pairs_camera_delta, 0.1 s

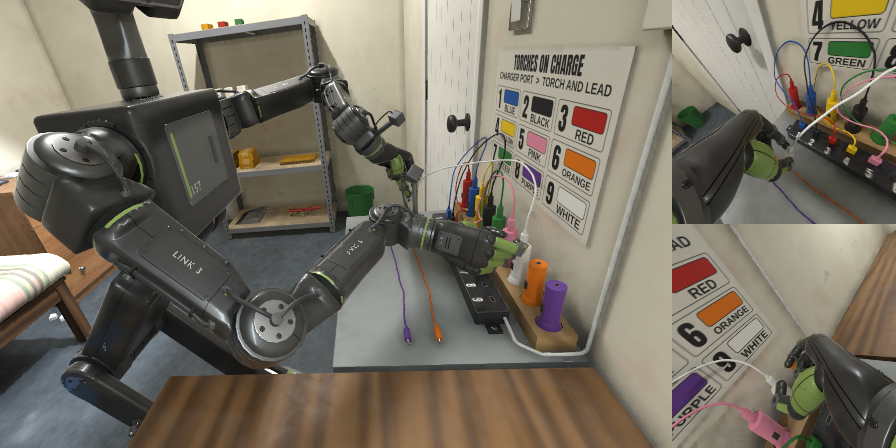R 309 29 580, 96 4 29, 26 33 -91, 12, tips 18 28 107, 18 66 107, 6 45 69, -10 41 61, -22 40 55. L 185 -83 821, 40 90 18, -62 41 -67, 4, tips 12 -33 124, 16 -60 126, 7 -45 64, -10 -43 57, -22 -41 52. Base. Camera 1241, -11 -89 -44

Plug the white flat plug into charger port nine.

R: position x=-26 y=+9 z=-19 rotation rx=-5.5 ry=-5.5 rz=+1.2 grip=-1 thumb thumb_x=+0 thumb_y=+0 thumb_z=+0 index index_x=+0 index_y=-1 index_z=+1 middle middle_x=+0 middle_y=+0 middle_z=+4 ring ring_x=+0 ring_y=-1 ring_z=+5 little little_x=+1 little_y=-1 little_z=+4 | L: position x=+0 y=+0 z=+0 grip=-4 thumb thumb_x=+1 thumb_y=-8 thumb_z=-2 index index_x=+1 index_y=+9 index_z=-3 middle middle_x=+0 middle_y=+0 middle_z=+0 ring ring_x=+0 ring_y=+0 ring_z=+0 little little_x=+0 little_y=+0 little_z=+0 | base forward=+0 left=+0 turn_left=+0.0
